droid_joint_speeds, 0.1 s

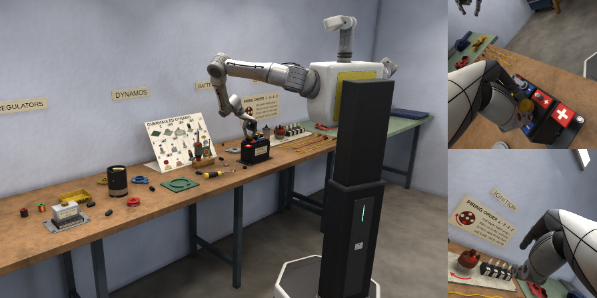R joints 74 73 -123 130 -33 -85 133, 586 -276 1092, 70 -5 -72, 71 -5 70, 18, tips 15 26 134, 16 75 135, 7 46 79, -11 43 71. L joints 87 59 -128 93 -11 31 69, 571 205 964, 1 1 -100, 6 100 1, 9, tips 16 -33 134, 17 -68 135, 7 -48 68, -11 -46 60. Torso joints 846. Base. Camera -1278 1156 1538, 88 -37 -30, -39 -92 1

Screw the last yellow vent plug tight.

[-0.01, 0.00, 0.00, 0.00, -0.01, 0.00, 0.00, 0.83, 0.000, 0.000, 0.000, 0.000, 0.000, 0.000, 0.000, 0.000, 0.000, 0.000, 0.000, 0.000, -0.05, -0.57, 0.19, -0.93, -0.73, 1.60, -1.07, 1.00, 0.000, 0.000, 0.000, 0.000, 0.000, 0.000, 0.000, 0.000, 0.000, 0.000, 0.000, 0.000, 0.003, 0.000, 0.000, 0.00]
